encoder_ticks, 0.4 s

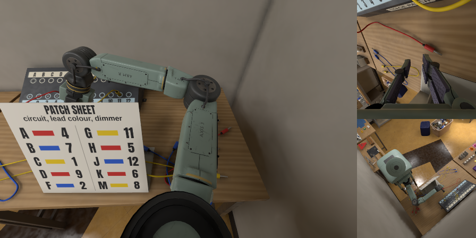R joints 19 97 -76 102 -73 72 85, 618 388 927, -8 51 -86, -3 -86 -51, 29. Torso joints 584. Base. Head -2 47. Camera 236 -3 1313, 68 -2 -73, -4 -100 0
2265,3150,1187,3213,1223,2868,3016,29,584,0,0,2048,2025,2583

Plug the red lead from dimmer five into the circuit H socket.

2217,3165,1181,3181,1184,2908,2755,29,584,0,0,2048,2025,2582
